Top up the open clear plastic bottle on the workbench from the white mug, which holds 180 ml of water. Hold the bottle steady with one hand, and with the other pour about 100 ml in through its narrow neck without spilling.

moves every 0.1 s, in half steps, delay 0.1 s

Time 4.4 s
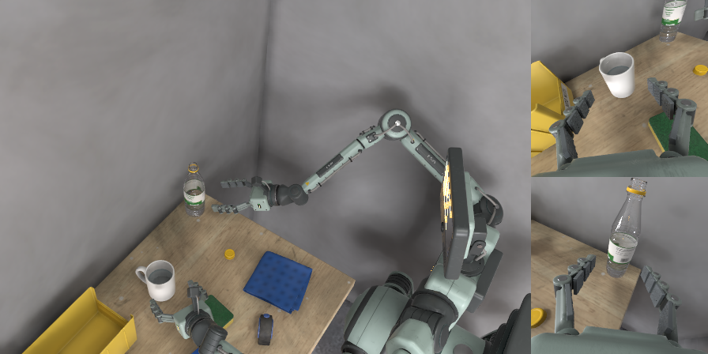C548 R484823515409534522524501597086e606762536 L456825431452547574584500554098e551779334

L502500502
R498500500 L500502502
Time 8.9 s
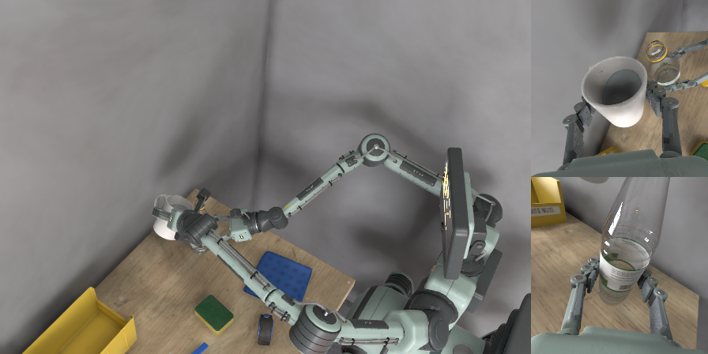C548 R468832486406534499499500600060e594780527 L454795473462567564589545505077e538753373

L505498503498502502500e498502498
Le500500500
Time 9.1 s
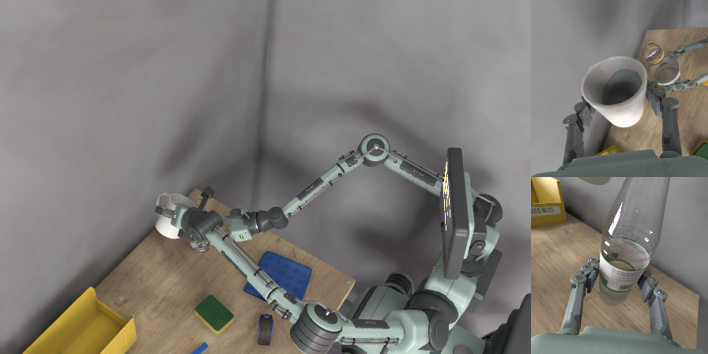C548 R468832486406534499499500600060e594779527 L455795473460568562588547504077e538753373

hold
hold
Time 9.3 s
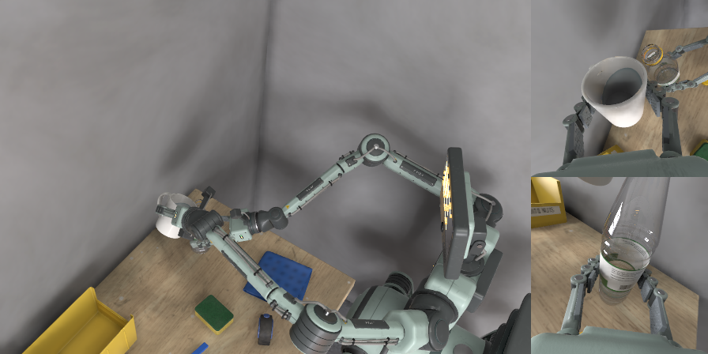C548 R468832486406534499499500600060e594779527 L455795474461567563588547504077e537753373

hold
hold
